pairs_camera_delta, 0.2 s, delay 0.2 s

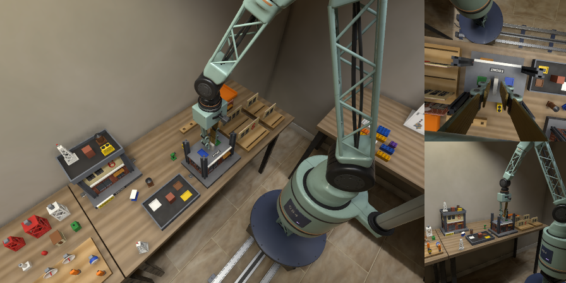R -11 1 979, -1 60 80, -71 56 -42, 30. Base. Camera 930, 1 -60 -80

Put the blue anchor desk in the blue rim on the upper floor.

position x=-23 y=-30 z=-64 rotation rx=+0.1 ry=-0.9 rz=-1.8 grip=+36 | base forward=+0 left=+0 turn_left=+0.0
